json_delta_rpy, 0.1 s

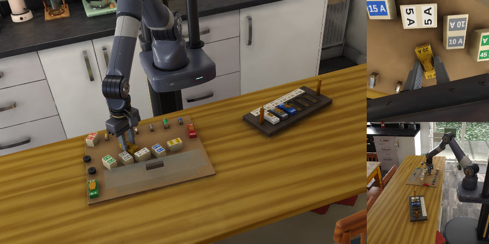R 491 -282 29, 1 0 -100, 57 -82 1, 25. Base. Camera 1523 -341 823, -79 20 -58, 30 95 -9

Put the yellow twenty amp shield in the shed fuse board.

{"arm": {"position": {"x": 0.6, "y": 0.7, "z": 8.1}, "grip": 0.00}}
